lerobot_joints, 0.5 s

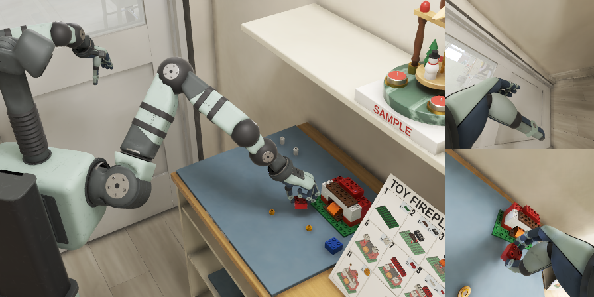R joints 136 9 -85 119 -39 3 21, 260 -611 74, 1 -1 -100, 30 -95 1, 26, tips 13 19 104, 20 58 106, 5 58 105, -8 34 51. L joints 155 10 53 93 57 -26 -8, 516 60 234, 0 0 -100, -100 0 0, 81, tips 13 10 103, 18 -89 104, 3 -89 105, -11 -90 102. Torso joints 647. Base. Camera -806 -761 1063, 75 25 -61, 28 -96 -5
{"right_j1.pos": 135.9, "right_j2.pos": 9.4, "right_j3.pos": -85.5, "right_j4.pos": 119.2, "right_j5.pos": -39.3, "right_j6.pos": 2.9, "right_j7.pos": 21.3, "right_grip.pos": 33, "right_thumb_x.pos": 12.8, "right_thumb_y.pos": 19.0, "right_thumb_z.pos": 104.4, "right_index_x.pos": 20.2, "right_index_y.pos": 57.9, "right_index_z.pos": 105.5, "right_middle_x.pos": 5.0, "right_middle_y.pos": 58.2, "right_middle_z.pos": 105.1, "right_ring_x.pos": -8.1, "right_ring_y.pos": 33.9, "right_ring_z.pos": 50.7, "left_j1.pos": 155.1, "left_j2.pos": 9.9, "left_j3.pos": 52.8, "left_j4.pos": 93.2, "left_j5.pos": 56.7, "left_j6.pos": -25.8, "left_j7.pos": -8.2, "left_grip.pos": 100, "left_thumb_x.pos": 12.6, "left_thumb_y.pos": 10.3, "left_thumb_z.pos": 103.3, "left_index_x.pos": 17.8, "left_index_y.pos": -89.0, "left_index_z.pos": 104.3, "left_middle_x.pos": 3.4, "left_middle_y.pos": -89.5, "left_middle_z.pos": 105.3, "left_ring_x.pos": -10.6, "left_ring_y.pos": -90.1, "left_ring_z.pos": 102.1, "t1.pos": 647.1, "forward.pos": 0.0, "left.pos": 0.0, "turn_left.pos": 0.0}

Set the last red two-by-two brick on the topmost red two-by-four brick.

{"right_j1.pos": 144.8, "right_j2.pos": 29.2, "right_j3.pos": -87.4, "right_j4.pos": 79.6, "right_j5.pos": -50.5, "right_j6.pos": -14.9, "right_j7.pos": 13.1, "right_grip.pos": 15, "right_thumb_x.pos": 14.7, "right_thumb_y.pos": 37.2, "right_thumb_z.pos": 99.7, "right_index_x.pos": 19.1, "right_index_y.pos": 48.8, "right_index_z.pos": 103.0, "right_middle_x.pos": 4.6, "right_middle_y.pos": 49.7, "right_middle_z.pos": 102.6, "right_ring_x.pos": -8.1, "right_ring_y.pos": 34.4, "right_ring_z.pos": 48.2, "left_j1.pos": 154.9, "left_j2.pos": 9.9, "left_j3.pos": 52.8, "left_j4.pos": 93.4, "left_j5.pos": 56.6, "left_j6.pos": -25.6, "left_j7.pos": -8.1, "left_grip.pos": 100, "left_thumb_x.pos": 12.6, "left_thumb_y.pos": 10.3, "left_thumb_z.pos": 103.3, "left_index_x.pos": 17.8, "left_index_y.pos": -89.0, "left_index_z.pos": 104.3, "left_middle_x.pos": 3.4, "left_middle_y.pos": -89.5, "left_middle_z.pos": 105.3, "left_ring_x.pos": -10.6, "left_ring_y.pos": -90.1, "left_ring_z.pos": 102.1, "t1.pos": 648.1, "forward.pos": 0.0, "left.pos": 0.0, "turn_left.pos": 0.0}
